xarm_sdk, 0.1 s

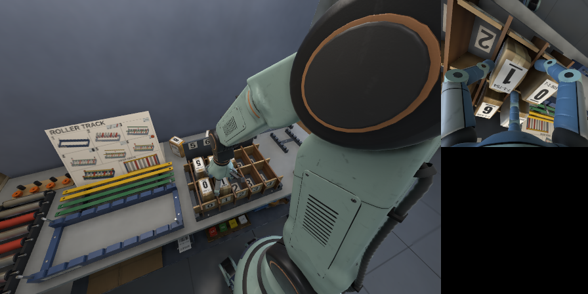R 311 17 971, 1 6 -100, 18 98 6, 78, tips 0 -46 147, 41 24 147, -40 24 147. Base. Head -30 47. Camera 41 170 1528, 58 -34 -74, -51 -86 0
arm.set_servo_cartesian([310.9, 16.8, 971.2, 176.5, 0.0, 169.7])
arm.set_gripper_position(464)
arm.move_thumb(0.0, -46.4, 146.5)
arm.move_index(40.8, 23.6, 146.8)
arm.move_middle(-40.5, 23.6, 147.0)
base.move(0.0, 0.0, 0.0)
head.move(-30.4, 47.4)

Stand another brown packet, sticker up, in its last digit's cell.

arm.set_servo_cartesian([310.9, 16.8, 977.7, 176.5, 0.0, 169.7])
arm.set_gripper_position(460)
arm.move_thumb(0.0, -47.0, 146.8)
arm.move_index(40.4, 23.5, 146.8)
arm.move_middle(-40.2, 23.6, 147.0)
head.move(-30.4, 47.3)
